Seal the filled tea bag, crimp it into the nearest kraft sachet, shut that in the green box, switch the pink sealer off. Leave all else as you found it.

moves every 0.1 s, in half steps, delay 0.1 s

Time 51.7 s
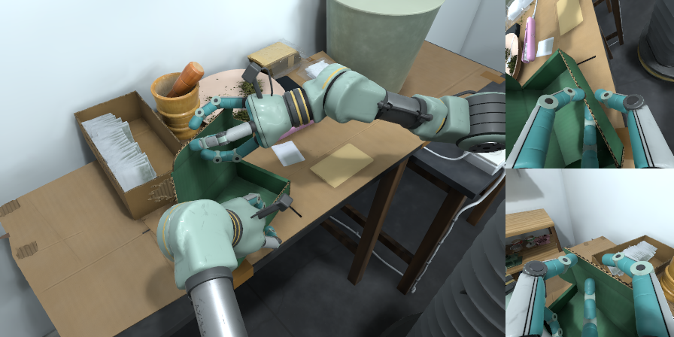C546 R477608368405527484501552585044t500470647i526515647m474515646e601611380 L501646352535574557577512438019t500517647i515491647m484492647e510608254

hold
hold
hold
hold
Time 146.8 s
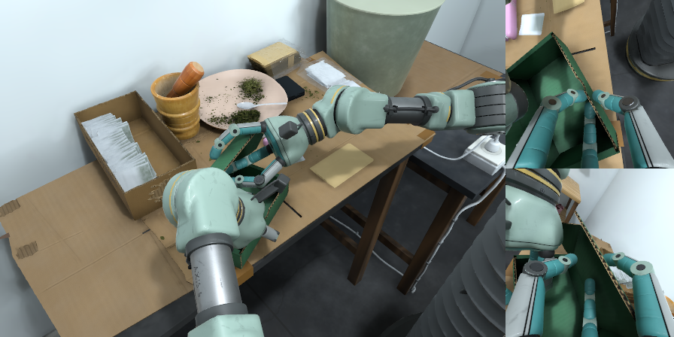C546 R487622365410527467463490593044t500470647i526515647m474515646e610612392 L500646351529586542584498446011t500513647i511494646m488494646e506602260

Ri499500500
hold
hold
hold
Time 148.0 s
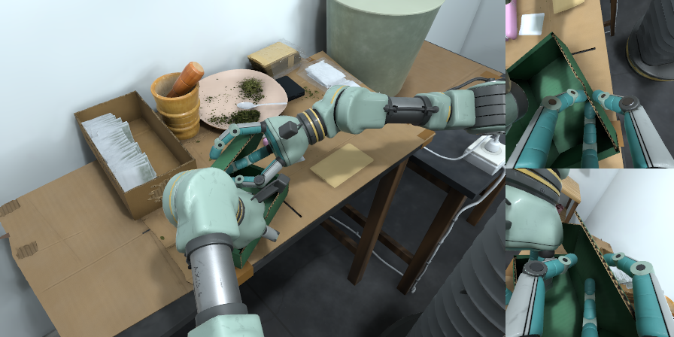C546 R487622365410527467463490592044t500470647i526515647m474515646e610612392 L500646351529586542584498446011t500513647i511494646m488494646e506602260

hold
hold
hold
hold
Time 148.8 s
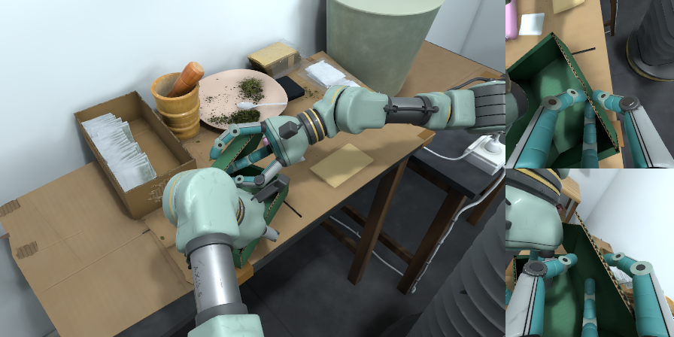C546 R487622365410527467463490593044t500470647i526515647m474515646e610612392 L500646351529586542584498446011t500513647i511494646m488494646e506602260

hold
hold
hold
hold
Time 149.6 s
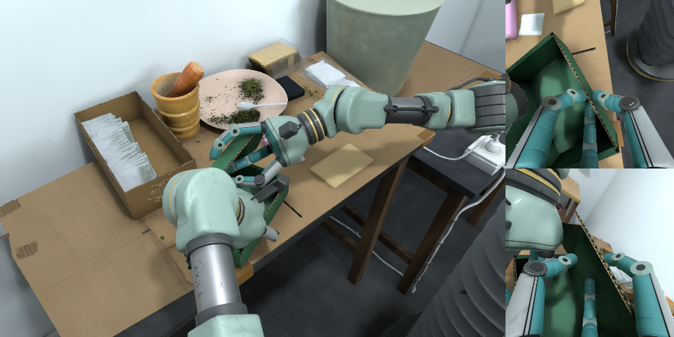C546 R487622365410527467463490593044t500470647i526515647m474515646e610612392 L500646351529586542584498446011t500513647i511494646m488494646e506602260

hold
Ri500499499
hold
hold
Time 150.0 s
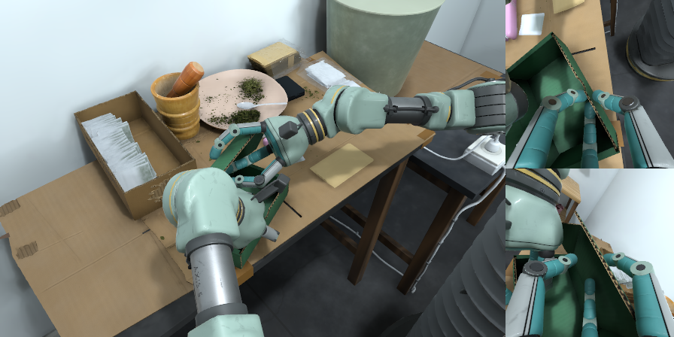C546 R487622365410527467463490593044t500470647i526515647m474515646e610612392 L500646351529586542584498446011t500513647i511494646m488494646e506602260

hold
Ri499500500
hold
hold
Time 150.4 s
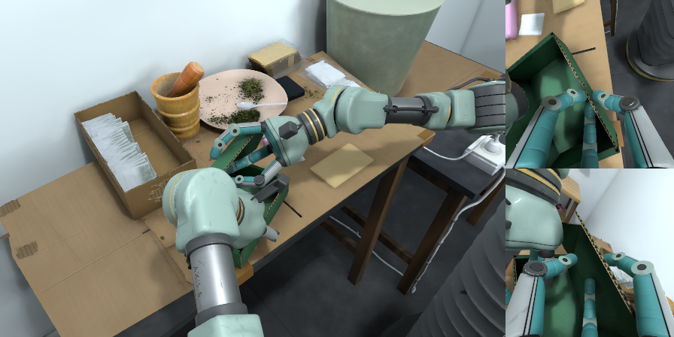C546 R487622365410527467463490593044t500470647i526515646m474515646e610612392 L500646351529586542584498446011t500513647i511494646m488494646e506602260

hold
hold
Ri499499501
hold
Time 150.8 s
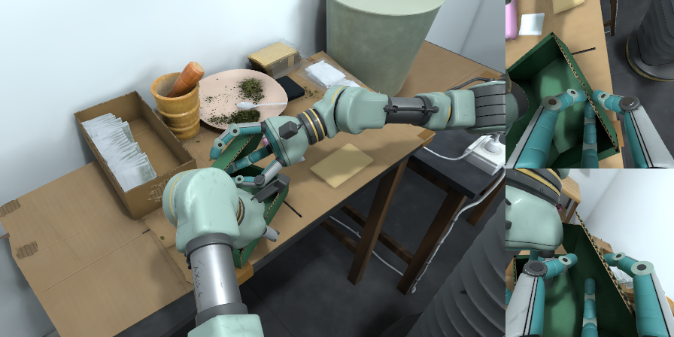C546 R487622365410527467463490593044t500470647i526515646m474515646e610612392 L500646351529586542584498446011t500513647i511494646m488494646e506602260

hold
hold
hold
hold
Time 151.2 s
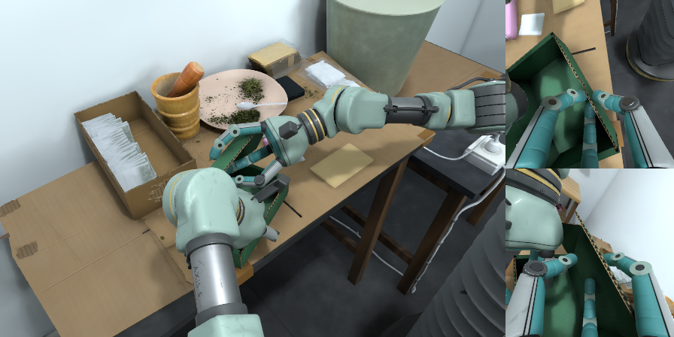C546 R487622365410527467463490592044t500470647i526515647m474515646e610612392 L500646351529586542584498446011t500513647i511494646m488494646e506602260

Ri500500499
hold
hold
hold
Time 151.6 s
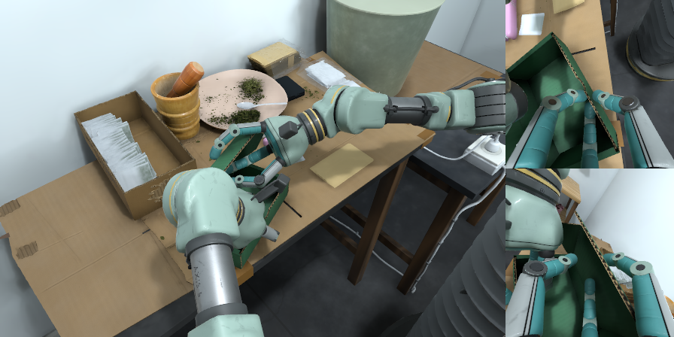C546 R487622365410528467463490592044t500470647i526515647m474515646e610612392 L500646351529586542584498446011t500513647i511494646m488494646e506602260

hold
hold
hold
hold
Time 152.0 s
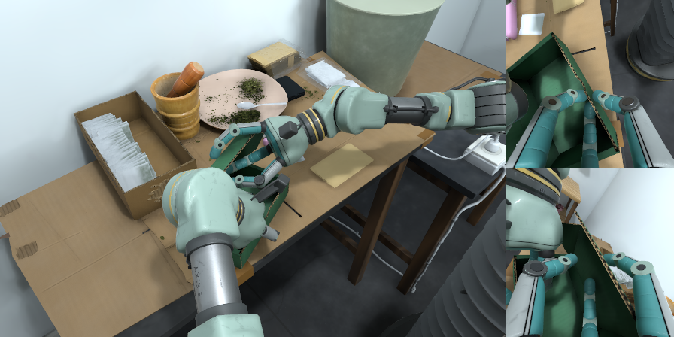C546 R487622365410527467463490593044t500470647i526515646m474515646e610612392 L500646351529586542584498446011t500513647i511494646m488494646e506602260

hold
hold
hold
hold
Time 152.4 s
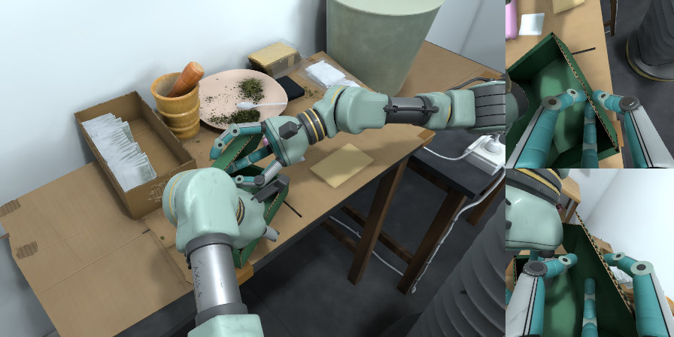C546 R487622365410527467463490593044t500470647i526515646m474515646e610612392 L500646351529586542584498446011t500513647i511494646m488494646e506602260

Ri499500500
hold
hold
hold
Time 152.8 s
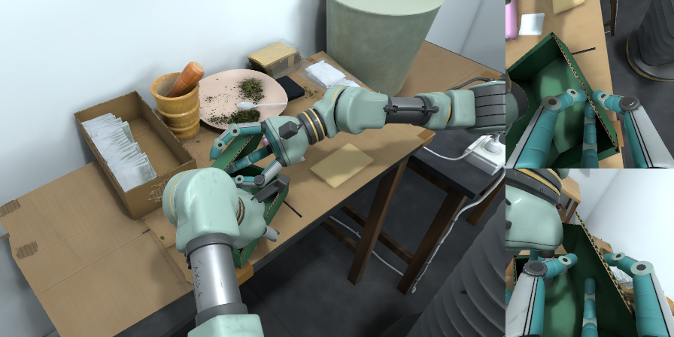C546 R487622365410527467463490593044t500470647i526515646m474515646e610612392 L500646351529586542584498446011t500513647i511494646m488494646e506602260

Ri499499500
hold
hold
hold
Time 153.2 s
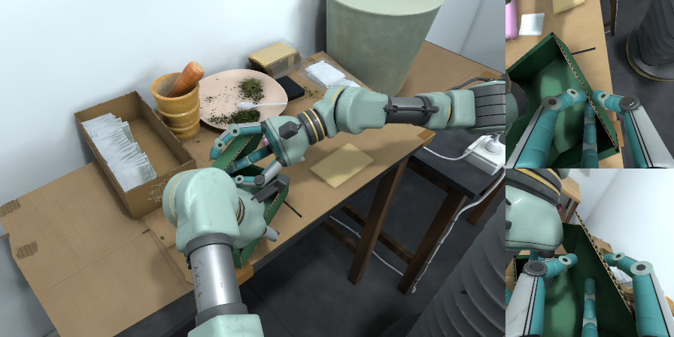C546 R487622365410527467463490593044t500470647i526515647m474515646e610612392 L500646351529586542584498446011t500513647i511494646m488494646e506602260

hold
hold
hold
hold
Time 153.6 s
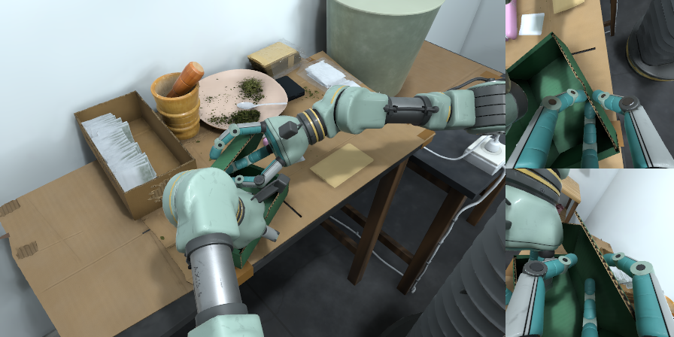C546 R487622365410527467463490593044t500470647i526515647m474515646e610612392 L500646351529586542584498446011t500513647i511494646m488494646e506602260

hold
hold
hold
hold
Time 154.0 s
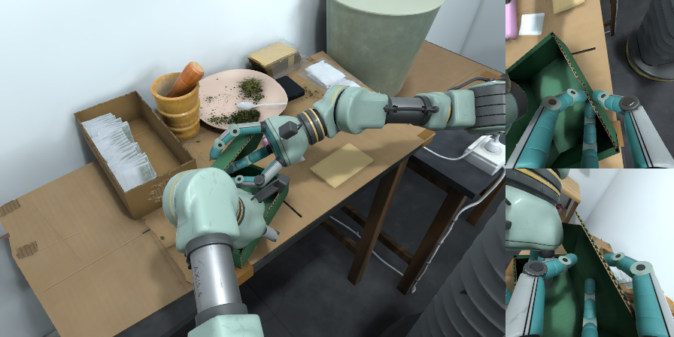C546 R487622365410527467463490593044t500470647i526515647m474515646e610612392 L500646351529586542584498446011t500513647i511494646m488494646e506602260

hold
hold
hold
hold
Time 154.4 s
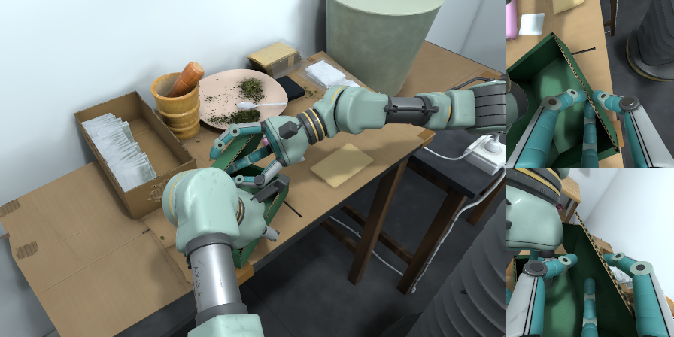C546 R487622365410527467463490593044t500470647i526515647m474515646e610612392 L500646351529586542584498446011t500513647i511494646m488494646e506602260

hold
hold
hold
hold
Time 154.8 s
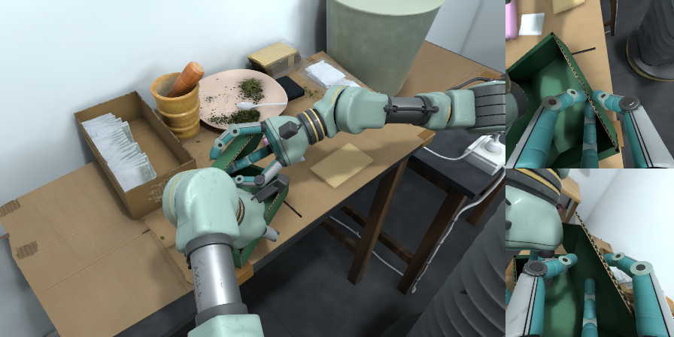C546 R487622365410527467463490593044t500470647i526515647m474515646e610612392 L500646351529586542584498446011t500513647i511494646m488494646e506602260

hold
hold
hold
Ri500500499
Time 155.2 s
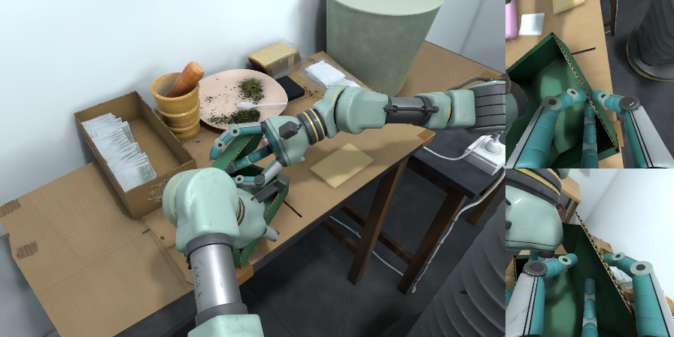C546 R487622365410527467463490593044t500470647i526515647m474515646e610612392 L500646351529586542584498446011t500513647i511494646m488494646e506602260

Ri500500499
Ri500499500
Ri500500501
hold
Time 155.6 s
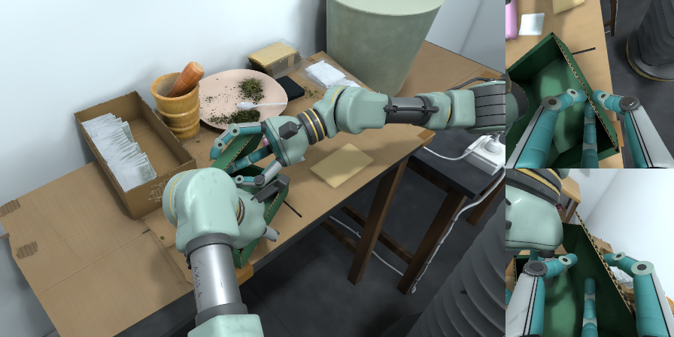C546 R487622365410527467463490593044t500470647i526515646m474515646e610612392 L500646351529586542584498446011t500513647i511494646m488494646e506602260

hold
hold
Ri499500499
hold
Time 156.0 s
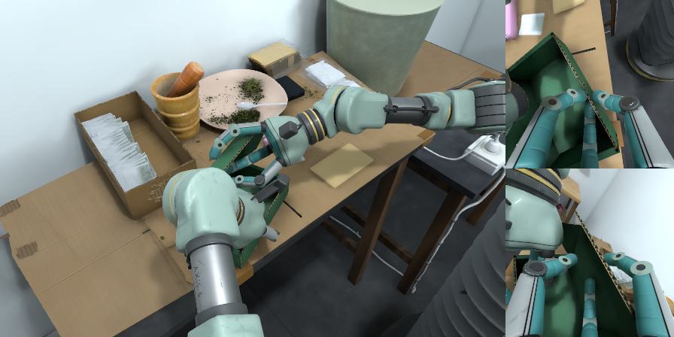C546 R487622365410527467463490592045t500470647i527515647m474515646e610612392 L500646351529586542584498446011t500513647i511494646m488494646e506602260

hold
Ri499499500
hold
hold
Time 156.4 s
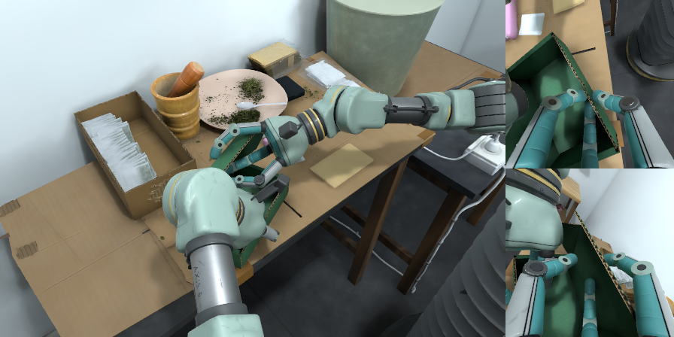C546 R487622365410527467463490592044t500470647i526515646m474515646e610612392 L500646351529586542584498446011t500513647i511494646m488494646e506602260

hold
hold
hold
hold
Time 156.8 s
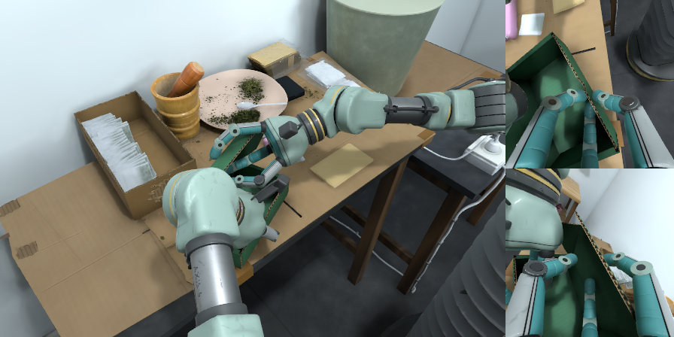C546 R487622365410527467463490593044t500470647i526515647m474515646e610612392 L500646351529586542584498446011t500513647i511494646m488494646e506602260

hold
hold
hold
hold
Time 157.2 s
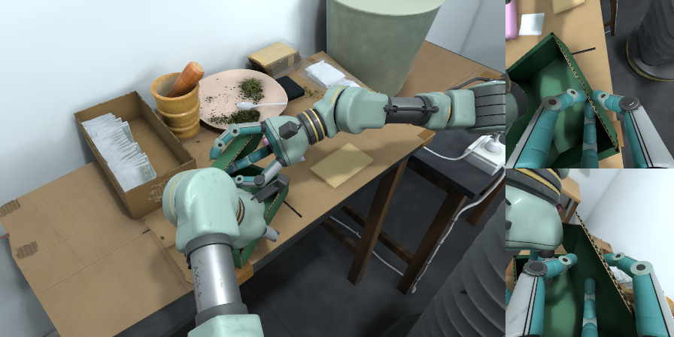C546 R487622365410527467463490593044t500470647i526515647m474515646e610612392 L500646351529586542584498446011t500513647i511494646m488494646e506602260

hold
hold
hold
hold
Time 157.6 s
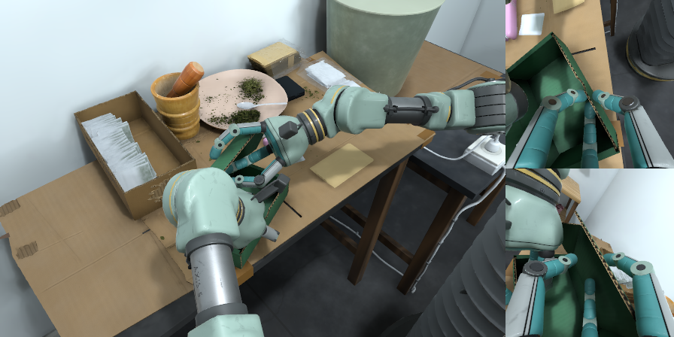C546 R487622365410527467463490593044t500470647i526515647m474515646e610612392 L500646351529586542584498446011t500513647i511494646m488494646e506602260

hold
Ri499500500
hold
hold
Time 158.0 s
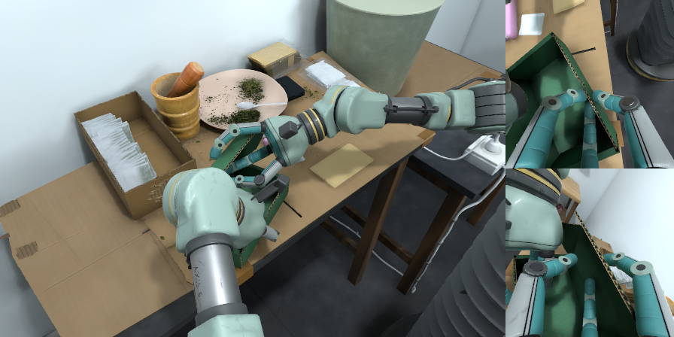C546 R487622365410527467463490593044t500470647i526515647m474515646e610612392 L500646351529586542584498446011t500513647i511494646m488494646e506602260

hold
hold
hold
hold
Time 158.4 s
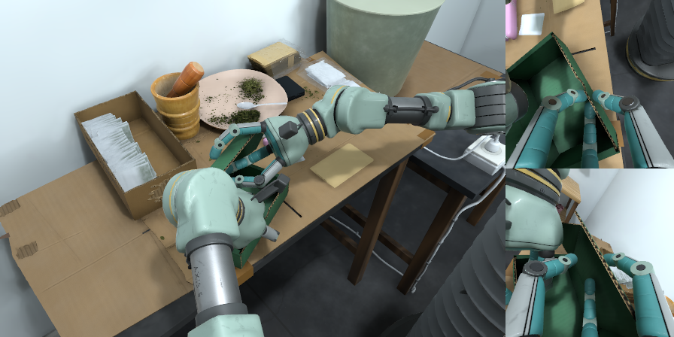C546 R487622365410527467463490592044t500470647i526515647m474515646e610612392 L500646351529586542584498446011t500513647i511494646m488494646e506602260

Ri499499500
hold
hold
hold
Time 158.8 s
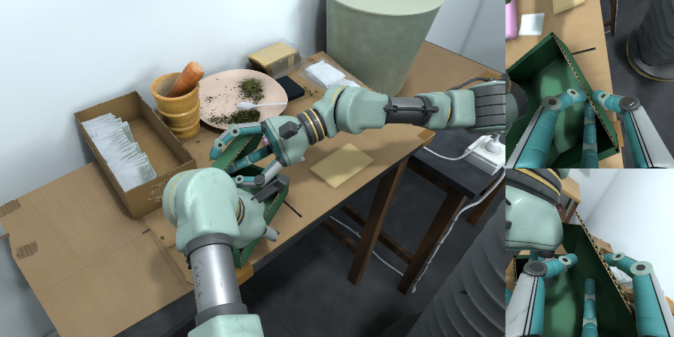C546 R487622365410527467463490593044t500470647i526515647m474515646e610612392 L500646351529586542584498446011t500513647i511494646m488494646e506602260

hold
hold
hold
hold
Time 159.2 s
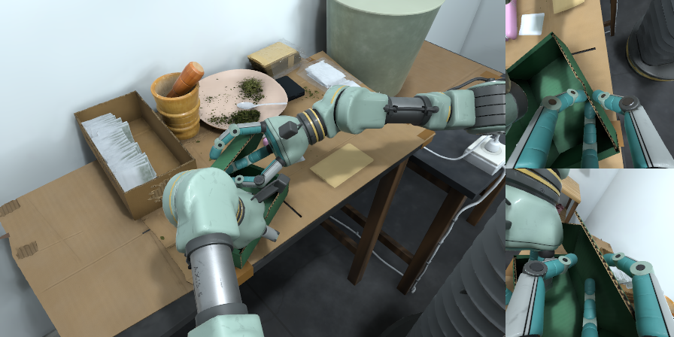C546 R487622365410527467463490593044t500470647i526515647m474515646e610612392 L500646351529586542584498446011t500513647i511494646m488494646e506602260

hold
Ri500499499
hold
hold
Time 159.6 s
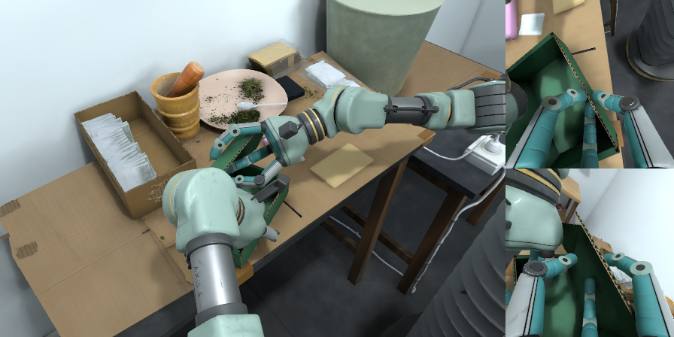C546 R487622365410527467463490593044t500470647i526515647m474515646e610612392 L500646351529586542584498446011t500513647i511494646m488494646e506602260

hold
Ri499500500
hold
hold
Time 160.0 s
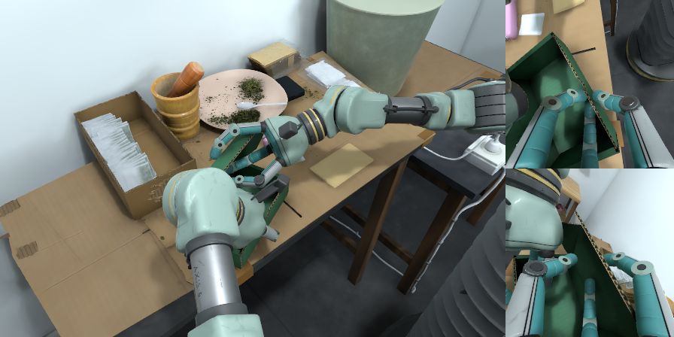C546 R487622365410527467463490593044t500470647i526515646m474515646e610612392 L500646351529586542584498446011t500513647i511494646m488494646e506602260

hold
hold
hold
hold
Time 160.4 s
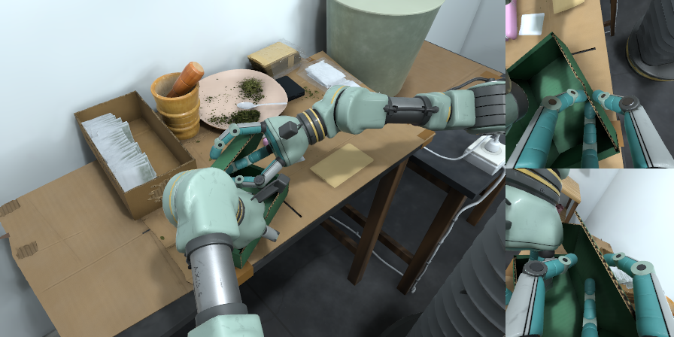C546 R487622365410527467463490593044t500470647i526515646m474515646e610612392 L500646351529586542584498446011t500513647i511494646m488494646e506602260

hold
Ri499499501
hold
hold
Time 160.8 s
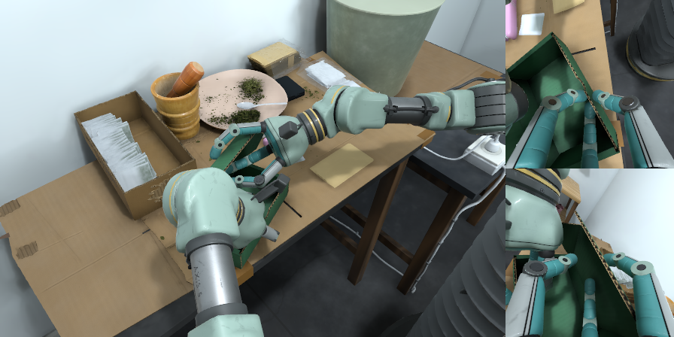C546 R487622365410527467463490593044t500470647i526515647m474515646e610612392 L500646351529586542584498446011t500513647i511494646m488494646e506602260

hold
hold
Ri500500499
hold
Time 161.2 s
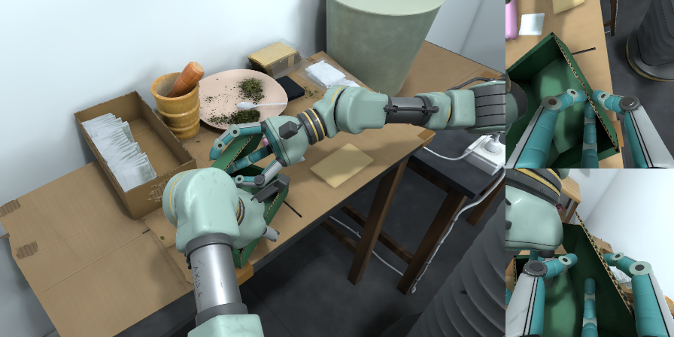C546 R487622365410527467463490592044t500470647i526515647m474515646e610612392 L500646351529586542584498446011t500513647i511494646m488494646e506602260

hold
hold
hold
hold
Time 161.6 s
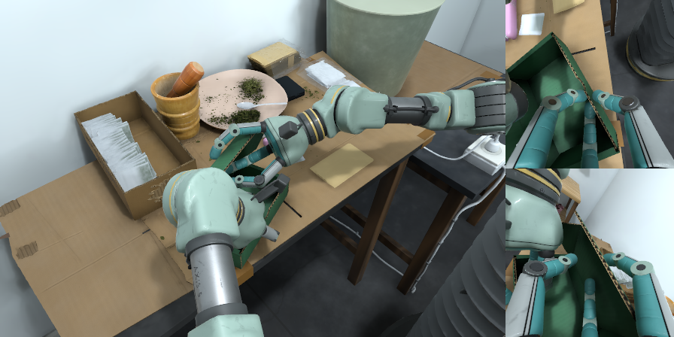C546 R487622365410527467463490593044t500470647i526515647m474515646e610612392 L500646351529586542584498446011t500513647i511494646m488494646e506602260

hold
hold
hold
hold
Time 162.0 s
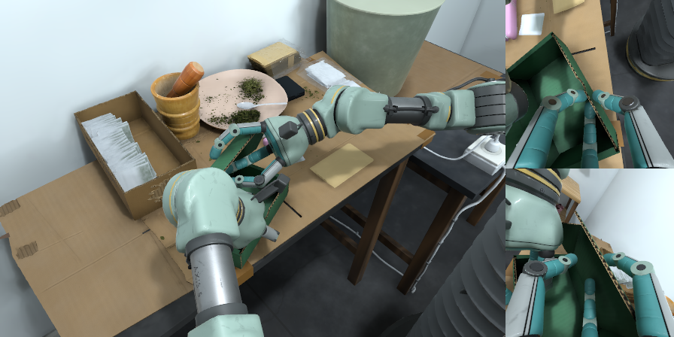C546 R487622365410527467463490593044t500470647i526515647m474515646e610612392 L500646351529586542584498446011t500513647i511494646m488494646e506602260

hold
hold
hold
hold
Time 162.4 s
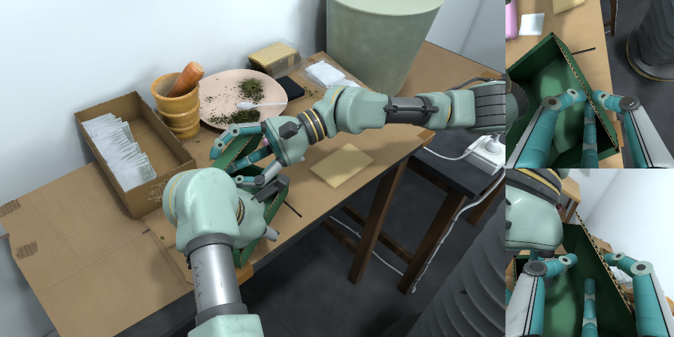C546 R487622365410527467463490593044t500470647i526515647m474515646e610612392 L500646351529586542584498446011t500513647i511494646m488494646e506602260

hold
R505496497
R505490497498494506500
R503482497499488510500
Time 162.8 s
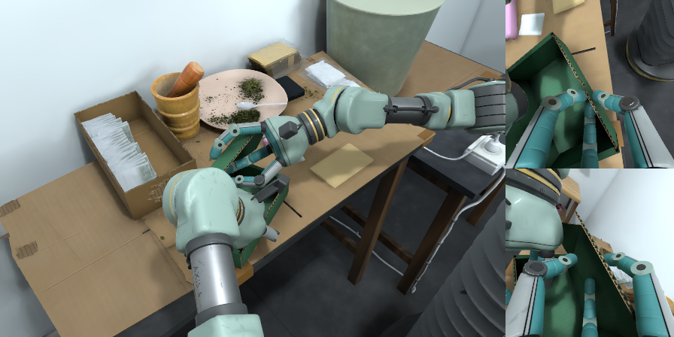C546 R487622365410527467463490593044t500470647i526515647m474515646e610612392 L500646351529586542584498446011t500513647i511494646m488494646e506602260

R502472499497478516500
R502464499500474521500
R501464502510474522500
R501468504523478519500i499499500
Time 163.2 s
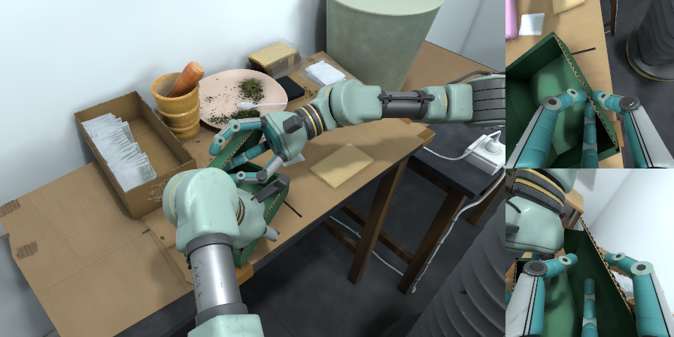C546 R486618365412520457454488588044t500470647i526515647m474515646e609609393 L500646351529586542584498446011t500513647i511494646m488494646e506602260

R500474506533484514500
R502480509538488511500
R499490512540488512500
R498502514541486510500i498496499m501505501
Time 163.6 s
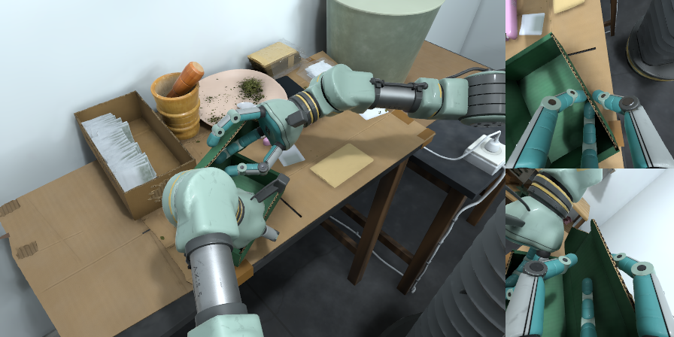C546 R486614366416520450446469578045t500470647i527518647m473510646e606607393 L500646351529586542584498446011t500513647i511493646m489492646e506602260

R499514512538486511500i497494499 Li500501500
R501522511536488513500i496492498m501511502 Li500502500
R504526507528492512500i495490498m500514502 Li500503500m498502501
R505524506519494508500i494489497m499516502 Li499504499
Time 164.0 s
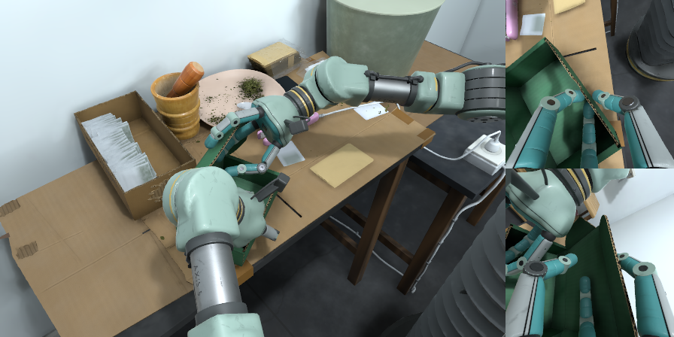C546 R485617367418526449443449564045t500470647i530521648m475505645e604604392 L500646351529586543584498446012t500513647i513490647m490492646e506602260

Ri492487496m498518502 Li498505499
R505506506i491486495m497519502 Li498506498m498501500
Ri490485495m495517502 Li497507498m497501500
R505500506503500503500i489484495m495518502
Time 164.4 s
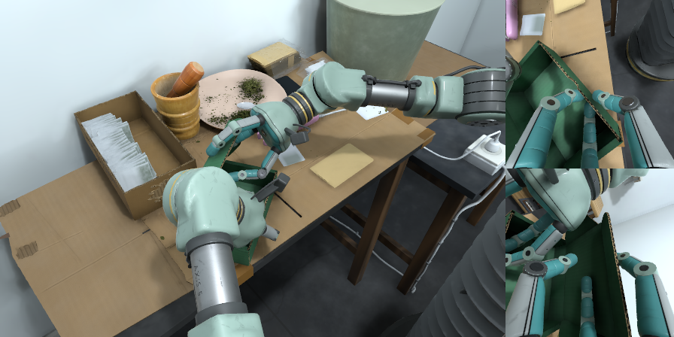C546 R485620368419527449443443559046t500470647i531521648m476508646e603605391 L500646351529586543584498446012t500513647i513490648m489494647e506602260

Ri488484494m495519502 Li497508497
Ri488483494m494520502 Li497508497m496499501
R505498506i487482493m494521502
Ri486481492m493522502 Li497509497
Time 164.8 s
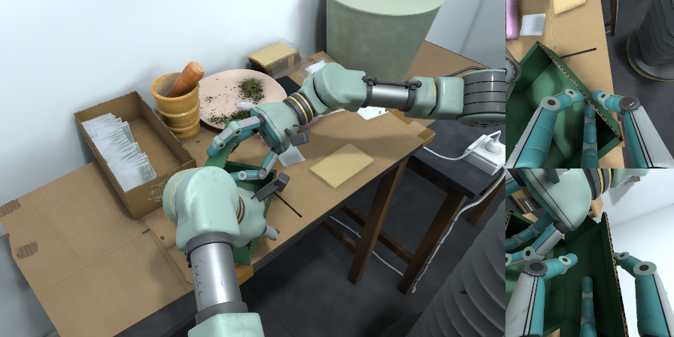C546 R485620367418527449444443560046t500470647i531520648m476509646e604605391 L500646351529586543584498446012t500513647i512491648m489494646e506602260

Ri485481492m493523502
Ri485480492m492524502 Li497509496
Ri484480491m492525502 Li497510496
Ri484479491
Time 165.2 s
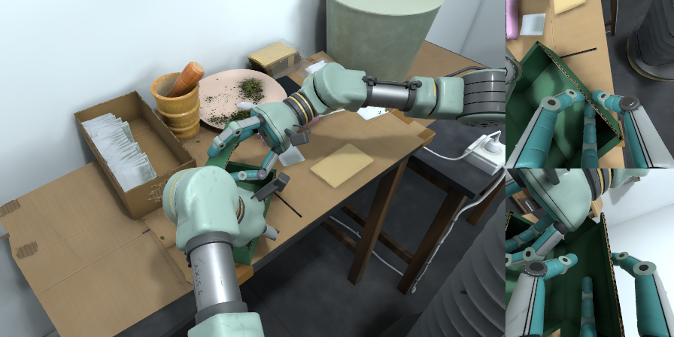C546 R485620367418527449444443560045t500470647i530519648m475509646e604605391 L500646351529586543584498446012t500513647i512491647m489494647e506602260

Ri484479490m492526501
Ri483478490m492527502 Li498510497
Ri483478489m491528501 Li498511497m496499501
Ri483477489m491529501
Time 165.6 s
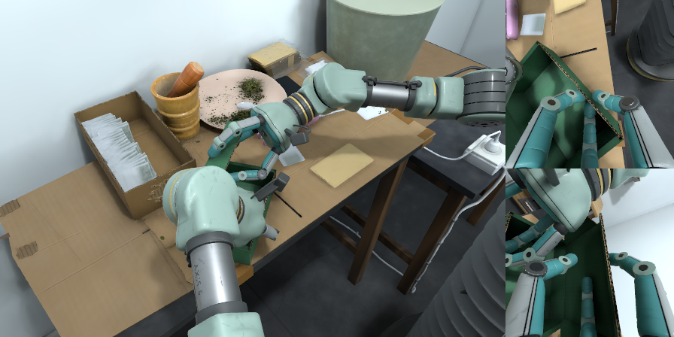C546 R485620367418527449444443560045t500470647i529518647m475509646e604605391 L500646351529586543584498446011t500513647i511491647m489494647e506602260

Ri482477489m491530502 Li498511496
Ri482477489m491531502 Li498512496
Ri482477488
Ri482476488m491532501
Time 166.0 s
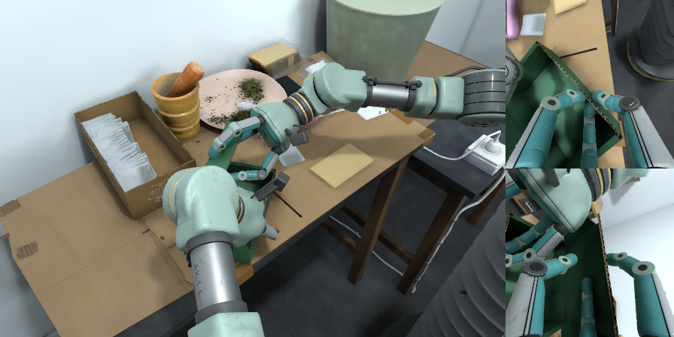C546 R485620367419527449443443560045t500470647i528517647m474510645e604605391 L499646352529586543584498446011t500513647i511492646m489493647e506602260

Rm491533501 Li498512496
Rm491534501 Lm496501500
Ri481476487m491535501 Li499513496
hold
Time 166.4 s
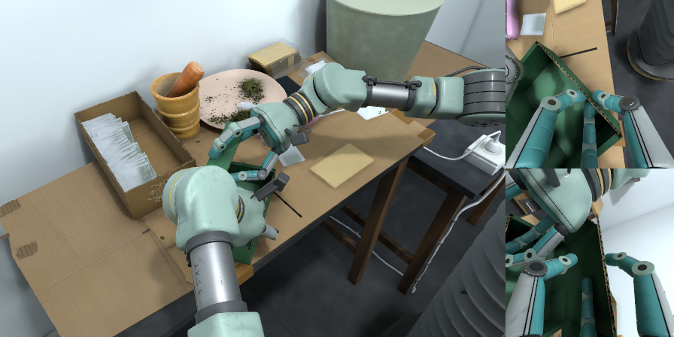C546 R485620367419527449443443560044t500470647i528517647m474510646e604605391 L499646352529586543584498446011t500513647i511492646m489493647e506602260

Rm491536501 Lm495501501
Ri481475487m491537501
Rm491538501 Lm494500502
Ri480475486m491538500 Li499513497
